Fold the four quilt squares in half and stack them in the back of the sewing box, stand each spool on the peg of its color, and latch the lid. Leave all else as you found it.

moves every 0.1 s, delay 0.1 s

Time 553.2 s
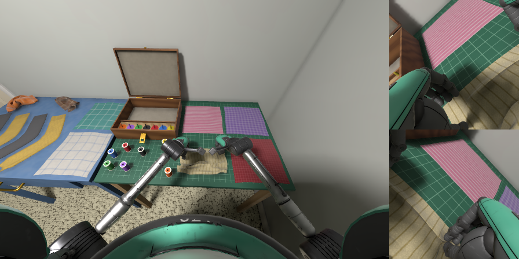C550 R532652337498600500477500597001t515532624i521546624m504550624r488547622l473549610e577604238 L489648333503600500489500401049t515485624i521421626m504421626r487421622l472419610e431606242 E500548

L500499497
L500499497
L500499497
hold
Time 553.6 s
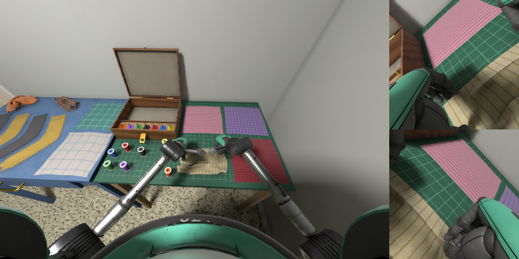C550 R532652337498600500477500597001t515532624i521546624m504550624r488547622l473549610e577604238 L489648331503600500489501401052t515486624i521420626m504420626r487419621l472417610e430606241 E500548

L500499499
L500499499
hold
hold
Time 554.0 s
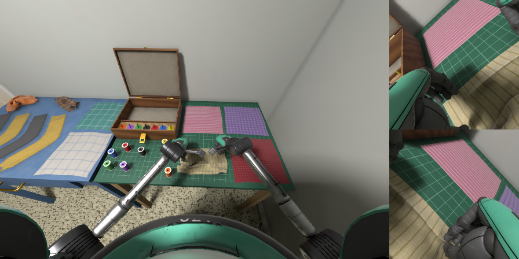C550 R532652337498600500477500597001t515532624i521546624m504550624r488547622l473549610e577604238 L489648331503600500489501401052t515486624i521420626m504420626r487419621l472417610e430606240 E500548

hold
L500502500
L500505500
L500506500501501500500
L500505500
L500505500
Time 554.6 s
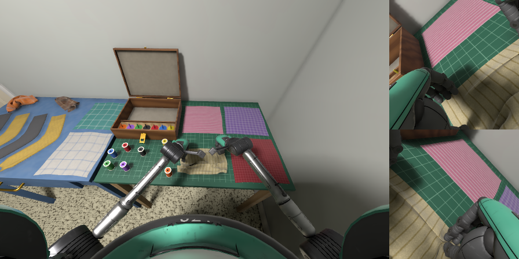C550 R532652337498600500477500597001t515532624i521546624m504550624r488547622l473549610e577604238 L489649331503600501489501401052t515486624i521420626m504420626r487419621l472417610e430606240 E500548

L500504500
L500503500
hold
hold
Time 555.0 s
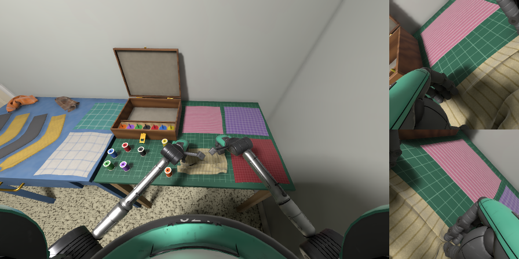C550 R532652337498600500477500597001t515532624i521546624m504550624r488547622l473549610e577604238 L489651331503600501488502401052t515486624i521420626m504420626r487419621l472417610e430606240 E500548

hold
hold
L501501500
L501502500m501500500
L500502500
Lt501500500
L500503500
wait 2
Lm500499500
L500502500499500500500
Lt501500501
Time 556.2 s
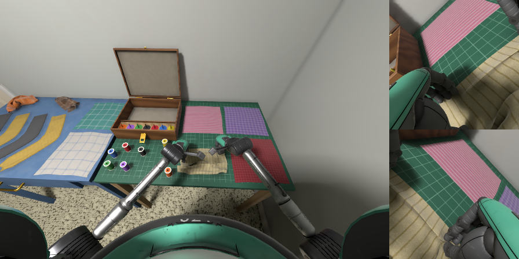C550 R532652338498600500477500597001t515532624i521546624m504550624r488547622l473549610e577604239 L489651331503600501489501401052t515487624i521420626m504420625r487419621l472417610e430606240 E500548

L500502500499500500500
hold
L500503500t501500500
Li499500499
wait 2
Lt501496499i500504500m500503500r500504500l500503500
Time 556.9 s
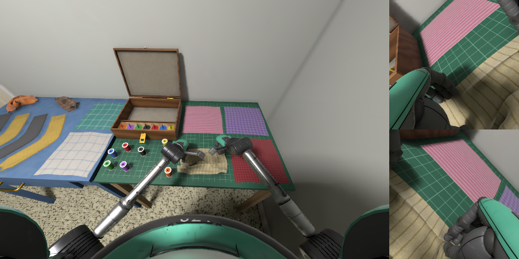C550 R532652338498600500477500597001t515532624i521546624m504550624r488547622l473549610e577604239 L489651331503600500489500401052t515487625i520420625m504420625r487419621l472417610e430606241 E500548

Lt500495500i501505501m500504501r500505500l500504500
Lr500505500
L500502499t500495500i500504500m500505500r500505500l500504500
Lt500495500i500504500m500505500l500504500
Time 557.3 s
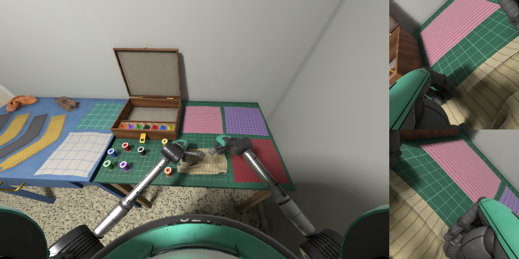C550 R532652338498600500477500597001t515532624i521546624m504550624r488547622l473549610e577604238 L489651331503600501489501401044t515483625i521425626m504421626r487425622l472422610e430606240 E500548

L500503499m500506500
Lt500499500i500501500m500501500r500501500l500502500
Lt501484497i500508498m500505499r500504500l500504500
Lt502473493i499514497m500509498l500505500
Lt502474493i499513497r500504500
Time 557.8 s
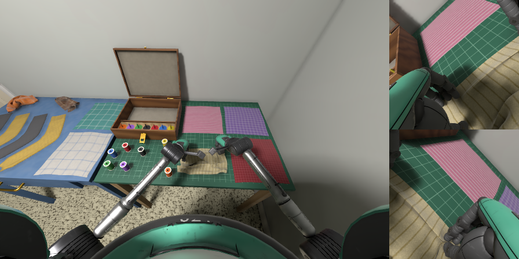C550 R532652338498600500477500597001t515532624i521546624m504550624r488547622l473549610e577604238 L489651331503600501489501401031t515473623i521432624m504423625r487429622l472427610e430606240 E500548

Lt499511502i500493501m500504500r500497500l500497500
L500502499m500501501
R500500500 L500500500500500500500i501489502
Lt500508501
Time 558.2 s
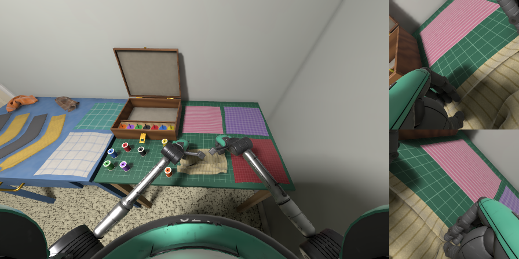C550 R532652337498600500477500597001t515532624i521546624m504550624r488547622l473549610e577604238 L489651331503600501489501401029t515473623i521430625m504428625r487428622l472426610e430606240 E500548

Lt500505501m500500501
Lt500505501
hold
Lt500504501
hold
Lm501499500
L500501500499500500500m501498500
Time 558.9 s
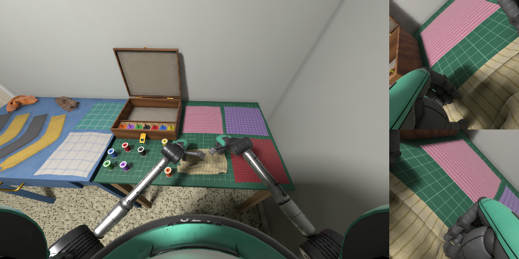C550 R532652337498600500477500597000t515532624i521546624m504549624r488547622l473549610e577604238 L489651332503600501489501401035t515478625i521428625m504429626r487427622l472425610e430606240 E500548

L500502500t500504500
L500502500499500500500
Lt501504500
hold
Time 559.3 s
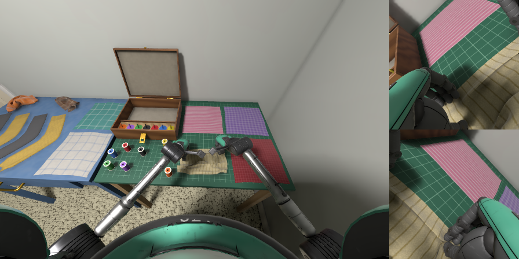C550 R532652337498600500477500597000t515532624i521546624m504549624r488547622l473549610e577604238 L489651332503600499489500401037t515480625i521428625m505428625r487427622l472425610e431606241 E500548

Lm499498501
Lt500501500
hold
L499502499t500498500i500501500m500501501r500502500l501501500
Rt501505499 L499502498t500494500i500504500m500504500r500505500l501504500
L499502496m500505500
L499502495t500494500i500504500l500504500
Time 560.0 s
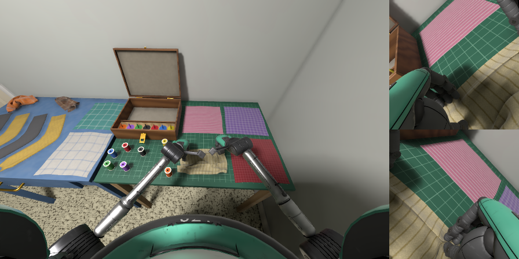C550 R532652337498600500477500597000t515532624i521546624m504549624r488547622l473549610e577604238 L489651331503600500489500401032t515477625i521431625m504429625r487431622l473428610e430606240 E500548

Rm501498500 L499503495t500494499m500503500r500504500l500505500
L500503495t501481494i499509497m500506498r500505500l500505500
L500502495t503470489i499515495m500510497l500504500
Rt501506499 L499502495t502480493i500511497m500509498
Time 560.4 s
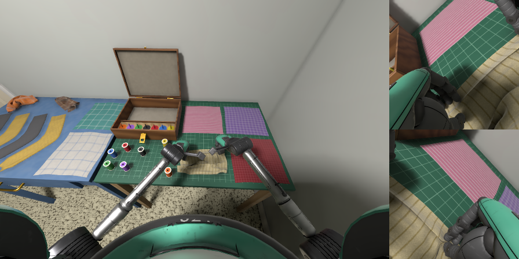C550 R532652337498600500477500597000t515532624i521546624m505548625r488547622l473549610e577604238 L489651329503600500489500401005t516458620i520441622m504434624r487436622l473434610e430606239 E500548

L499502496t499515505i501493503m500499501r500496500l500497500
R500500500 L500499502t498522506i501491503m500495502r500496500
L501499503500500500500t498521506i500490503m500494503
Lt499508501i500491502m500495502
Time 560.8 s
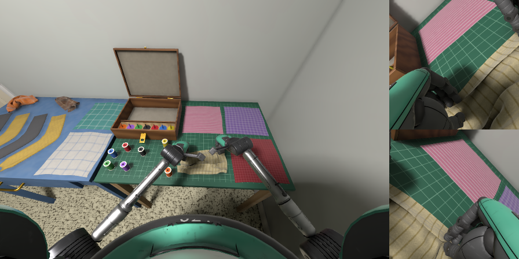C550 R532652338498600500477500597000t515533624i521546624m505548625r488547622l473549610e577604239 L489651330503600500489500401023t515473624i521435625m504434625r487433622l473431610e430606239 E500548

L500501500t500502500m500498501
hold
L500501499t500499500
L500502498
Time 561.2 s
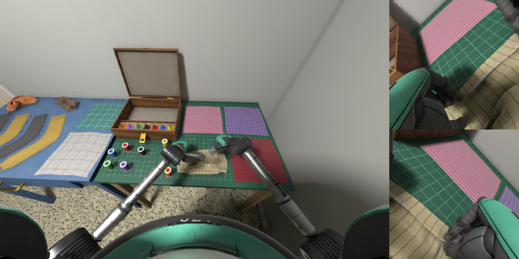C550 R532652338498600500477500597000t515533624i521546624m505548625r488547622l473549610e577604239 L489651329503600500489500401027t515475624i521432626m504433625r487433622l473431610e430606239 E500548

L500502497
L500502496
L500502495i500499500
L500502494i500502500
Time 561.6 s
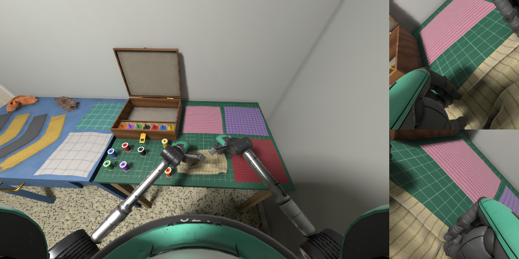C550 R532652337498600500477500597000t515533624i521546624m505548624r488547622l473549610e577604238 L489651328503600500489501401029t515474624i521430626m504430626r487433622l473431610e430606238 E500548

L500503494i500503499m501503499
L500503495i500503499m501504499
L500503495m500505499
Lm500505499
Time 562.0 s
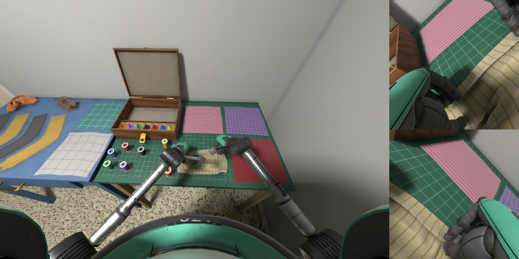C550 R532652337498600500477500597000t515533624i521546624m505548624r488547622l473549610e577604238 L489651327503600500489501401027t515474624i521433625m504430626r487433622l473431610e429606236 E500548

Lm500506499
hold
hold
Lt501500500m500501500
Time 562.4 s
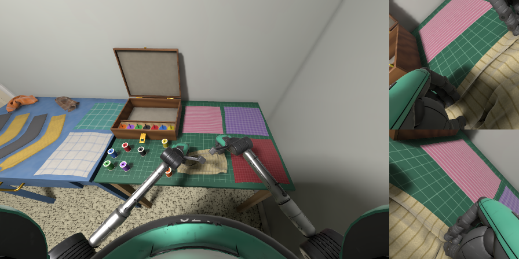C550 R532652338498600500477500597000t515533624i521546624m505548624r488547622l473549610e577604238 L489651326503600500489500401023t515473624i521432625m504436625r487433622l473431610e429606236 E500548

Lt501501500m500498500
R500499500i499498499r500501500l500501500
R500497500t500503499i500503500m499504500r500505500l499505500 Li500501501m500498501
R500494500t500501500i500511502m499510501r500508500l500508500
R500493500t500499501i500511501m500512501r500511500l500511500
R500494501i500516502m500510501 Li500501500m500499500
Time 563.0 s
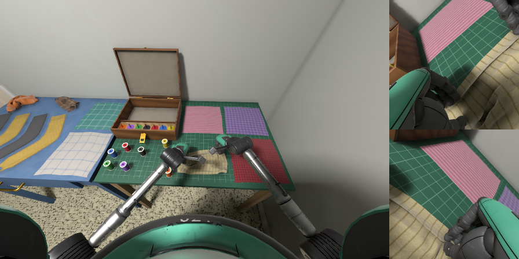C550 R532650337498600500477500597003t515534624i521549625m504554625r488553621l472555610e577604239 L489651326503600500489500401025t515473624i521433626m504434625r487433622l473431610e429606236 E500548

R500496501t500498500i500512500r500508500l500506500
Ri500506500l500505500
hold
hold
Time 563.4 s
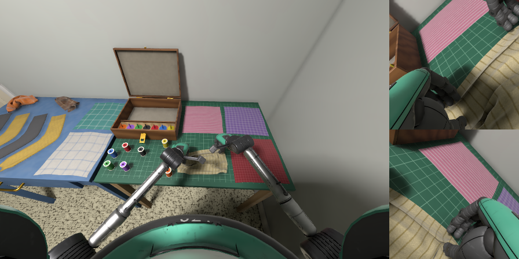C550 R532649338498600500477500597015t515532624i521563626m504562626r488561621l472562610e577604239 L489651326503600500489501401025t515473624i521433626m504433625r487433622l473431610e429606236 E500548

R500500498t500497500i500503499m500503499r500503500l500504500 Li500501499
R500500497t500491501i500508500m500509500r500509500l500509500
R500500497499500500500t500490500i500510500m500510500r500510500l500509500
R500500497l500507500 Lt499500500
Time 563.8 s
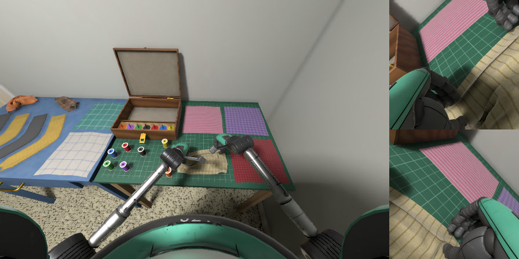C550 R532649337498600500477500597026t515526625i521567625m504568625r488568621l472570610e577604238 L489651326503600500489500401024t516473624i521434625m504433625r487433622l473431610e429606236 E500548

R500499497 Li500499500
R500499497
R500500497
R500500497499500500500
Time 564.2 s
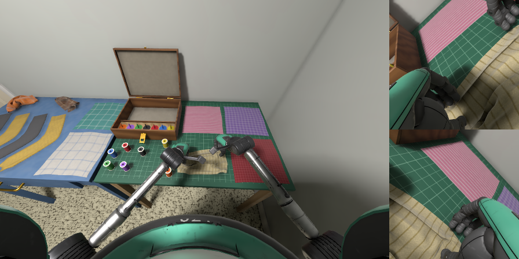C550 R532649335498600499477501597035t515522624i521572626m504572625r488573621l472575610e578604237 L489651326503600500489500401025t515473624i521434625m504433625r487433622l473431610e429606236 E500548

Lm499500501
hold
Lt499501501
Lt500500501
hold
R499502500
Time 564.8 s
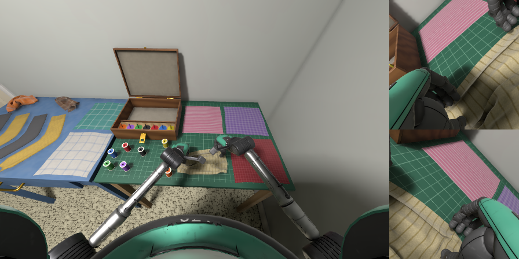C550 R532649335498600498477501597036t515521624i521572626m504572625r488573621l472575610e578604237 L490651326503600500489500401024t515473625i521433625m503433625r487433622l473431610e429606236 E500548

R499504500
R499505500500499500500 Lt500501499m501500500
R500505500
R500505500
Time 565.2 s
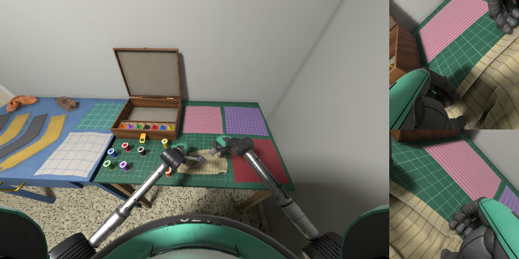C550 R532650335498600498476501597036t515521624i521572626m504572625r488573621l472575610e578604237 L489651326503600500489500401024t515473624i521433625m504433625r487433622l473431610e429606236 E500548

R500504500
R499502500
hold
R500500500
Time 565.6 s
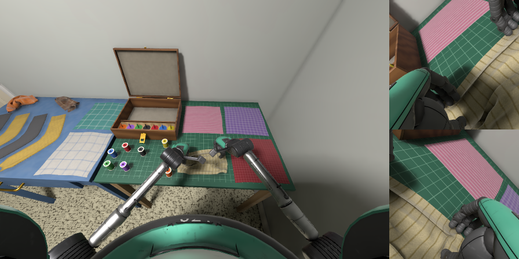C550 R531652335498600498476501597036t515521624i521572626m504572625r488573621l472575610e578604237 L489651326503600500489500401025t515473624i521433625m504433625r487433622l473431610e429606236 E500548

hold
Lm499500501
R500501500
R500502500
hold
R500503500
hold
R500502499
Rm500501501
Rm500501501
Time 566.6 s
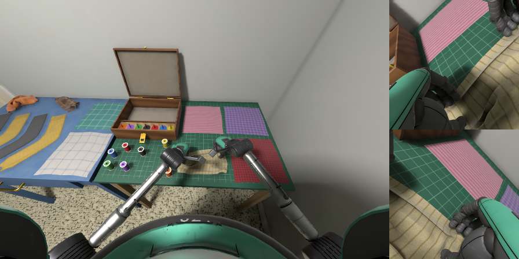C550 R531652335498600499476501597036t515521624i521572625m504572625r488573621l472575610e578604237 L489651326503600500489501401025t515473624i521433625m504433625r487433622l473431610e429606236 E500548

Lm501500500
hold
Rt500502500i500497500m500498500r500497500l500498500 Lt500499500i500501500m500503500r500503500l500503500
R500502499t500504500i500495500m500496500r500495500l500496500 Lt500496500i500503500m500505500r500505500l500506500
R500502498t500504500i500495500m500495500 L499501499r500505500
R500502497t500504500i500494500r500495500l500496500 L499502498i500503501m500499500r500505500l500506500
R500502496t500503500i500494500m501500500r500495500l500495500 L499502497t500497501i500503501m500499500r500505500l500506500
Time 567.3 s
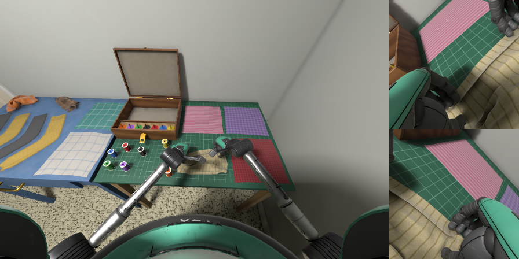C551 R531652335498600499476501597029t515525624i521567625m504570625r488568621l472571610e578604236 L489651326503600500489500401019t515470624i521436625m504436625r487438622l472437610e429606236 E500548

R500502496t500503500i500494500m500501500r500495500l500494500 Li500504500r500505500l500506500
R500502496t500503500i500494499r500495500l500494500 L500502497t500496500i500507499r500505500l500506500
R500503496t500503500i500497499r500495500l500494500 Lt500494500i500504499r500505500l500506500
Rt500503500r500495500l501494500 Lt500494500r500505500l500506499
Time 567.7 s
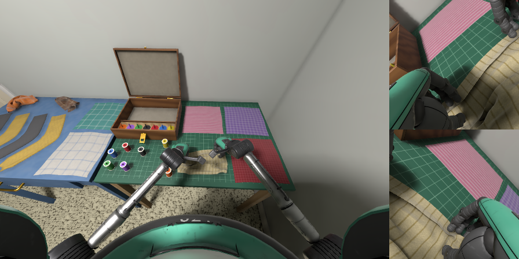C550 R531652333497600499476501597024t515528624i521563626m504571625r488562622l472564610e578604235 L489651325503600500489501401016t515467625i521437626m504434625r487444622l472444610e429606236 E500548

R500502497t500504500r500495500l501493500 L499502497t500495500r500505500l501506499
R500502496r500495500l500494499 Lt500494500r500505500
R500502496t500504500m501500500r500495500l500494499 Lt500494500r500505500
R500502496t500504500r500495500l500494500 L500502498t500494500
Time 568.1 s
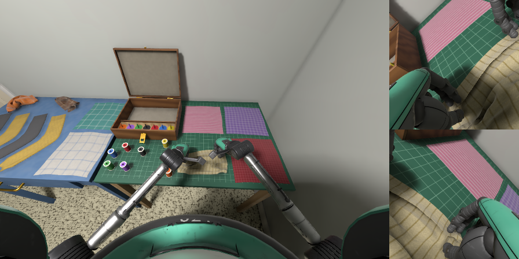C550 R531652333498600499476501597020t515532624i521562625m504573625r487556622l472556609e578604235 L489651325503600500489500401009t515460625i521437626m504434625r487450622l473451609e429606235 E500548

R500502496r500495500 Lt500494500
Rt500504500m500499500r500494500l500495500 L499502498t500496499i500503499m500501500r500492500l499495501
R500502497t500504500m499500500r500495500 L499502498t501493497i500507498m500504499l500490500
R500502497 Lt501491497i500507499m500505499r500494500l500493500
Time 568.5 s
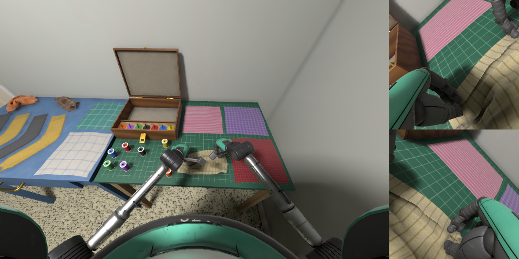C550 R531652332498600499476501597016t515537624i521562625m504574625r487549622l472550609e578604234 L489651324503600500489500401004t515455625i521439625m504434625r487449622l472448609e429606235 E500548

R500502497t500504500 L500501498
R500502497t500504500m500499500 Lt500494498
R500502496m501499500 L500502498
R500502496t500504500m501499500 L500502498
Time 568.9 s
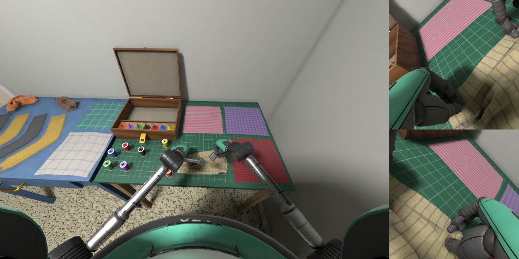C550 R531652331498600499476501597013t515541624i521562625m503577625r487547622l472549609e579604233 L489651324503600500489500401000t516450623i521442626m504438625r487445622l473443609e429606235 E500548

Rt500504500m500499500 L500502497
R499502497m500499500
R499502496t500503500m500499500
R500502496t500502499i500498500m500498500r500517500l500515500 L499502497
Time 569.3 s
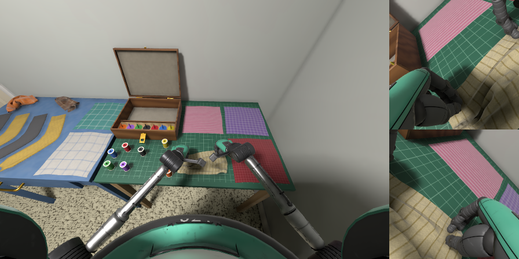C550 R531652330498600499476501597010t516545624i521562625m504578625r487547622l472549609e579604232 L489651323503600500489501401000t515450623i521442626m504438625r487445622l473443609e429606234 E500548

R500502497t500505497i500496499m500496499l500518500
hold
Rl501506500 L500502499
hold
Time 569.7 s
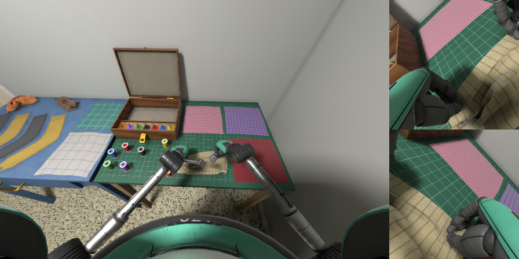C550 R531652329498600499476501597004t515549622i521561625m504576625r487564622l472566609e579604232 L489651323503600500489501401000t515450623i521442626m504438625r487445622l473443609e428606234 E500548

Rt500495503i500499501m500499501r500496500l500497500
Rt500497503i500497501m500496501r500494500l500495500
Ri500496500r500494500l500495500
Rt500497501i500501500m500486500r500501500l500501500
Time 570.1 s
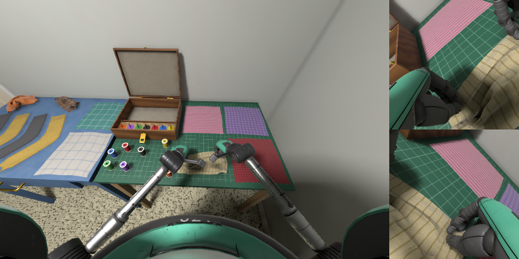C550 R531652330498600499476501597006t515545625i521560626m504574626r487560622l472562609e579604232 L489651323503600500489501401000t515450623i521442626m504438625r487445622l473443609e428606234 E500548

Rt500483499i500508499m500491499r500509500l500508500 Lt500505501i499500499m500498500r500496500l499496501
R500502499498500500500t500476499i500515499m501497499r500510499l500510500 Lt500519503i500491500m500493501r500491500l499491501
Rt500480499i500514500m501505499r500513500l500511500 L500502500498501500500t501523502i500487500m500489501r501487500l499484500
R500501500498500501500t500480499m501507500r500509500l500508500 L499501502497501501500t500525500i500485500m500490500r500484500l501486500
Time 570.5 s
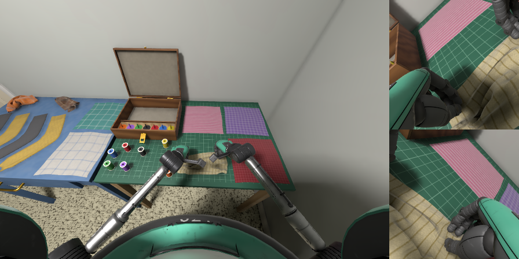C550 R531652329498600498476502597023t515530624i521568625m504567625r487567621l472570609e579604233 L489651323503600500488500401008t515459625i521438625m504434625r487439622l472437610e428606234 E500548

R499501502498501501500t500488499i500507501m500507500 L499501503497500501500t500521499i500487500m500491500r500490500
R500501503497501500500t500496500m500506501 L500501504497500500500t499516498i500490500m500492500r500494500l501495499
R500501504497500500500t500502501m500506501 L500501505497500500500t500505500i500492501
R500501505497500500500m500505501 L500501506t500499500i500493500m500495501
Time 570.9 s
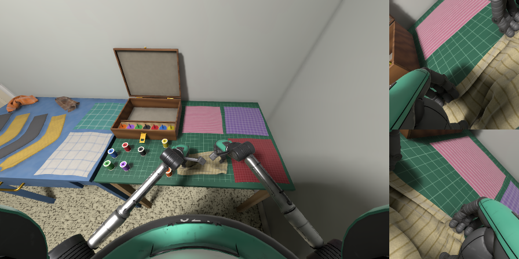C550 R531652330497600494476505597041t515516624i521573625m504573624r487575622l472576609e578604235 L489651324503600495488496401043t515484624i521426625m504425624r487426622l473424609e429606237 E500548

R500501505t500502500i500504500 L500502506498501500500m500496501l500501500
R501502505498500500500i500504501 L500502505498501500500t500491499i500502500m500501500r500503500l500503500
R501501506m499505502 L500501506498501500500t501485498i500507500m500502500
R501501507 L500501508499501500500t500501501i500499501m500500501r500499500l500498500
